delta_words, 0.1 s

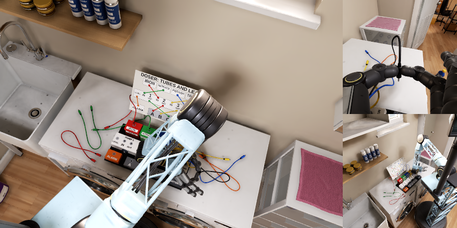R 189 1203 343, 90 38 -20, -21 -4 -98, 3, tips 0 -15 158, 30 95 176, 0 11 160, -30 95 176. Base. Camera 1401, 4 88 48, 100 -5 0

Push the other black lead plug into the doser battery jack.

R left 42 down 10 near 6 tipnear 1 ccw 12 tipright 7 close 3t500514491i500500500m500477484r500500500 B500500500
